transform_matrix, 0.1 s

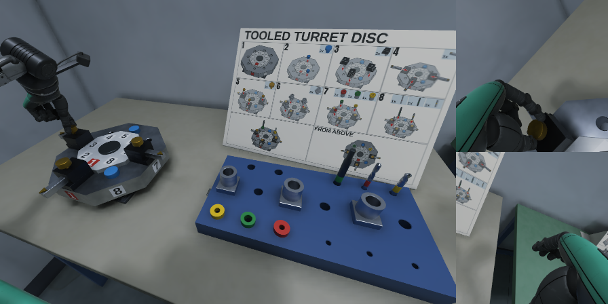R 372 -401 306, 0 1 -100, 90 -43 0, 96, tips 15 -12 123, 21 106 124, 4 106 125, -13 107 122, -28 104 102. L 473 623 102, 0 0 -100, -26 -96 0, 5, tips 1 -31 125, 28 -57 126, 7 -44 68, -10 -42 61, -22 -41 56. Base. Head 17 32. Camera 153 26 385, 72 25 -64, 29 -96 -5
right matrix: 0.426 0.905 -0.001 0.372 0.905 -0.426 0.008 -0.401 0.007 -0.004 -1.000 0.306; gripper: 0.096; thumb: 0.015 -0.012 0.123; index: 0.021 0.106 0.124; middle: 0.004 0.106 0.125; ring: -0.013 0.107 0.122; little: -0.028 0.104 0.102
left matrix: 0.964 -0.265 0.001 0.473 -0.265 -0.964 -0.001 0.623 0.001 0.000 -1.000 0.102; gripper: 0.005; thumb: 0.001 -0.031 0.125; index: 0.028 -0.057 0.126; middle: 0.007 -0.044 0.068; ring: -0.010 -0.042 0.061; little: -0.022 -0.041 0.056
base: 0.000 0.000 0.000
head: 0.300 0.555

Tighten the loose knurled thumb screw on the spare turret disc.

left matrix: 0.964 -0.265 0.000 0.472 -0.265 -0.964 -0.001 0.624 0.000 0.001 -1.000 0.101; gripper: 0.007; thumb: -0.003 -0.031 0.125; index: 0.031 -0.061 0.126; middle: 0.007 -0.045 0.068; little: -0.021 -0.041 0.056
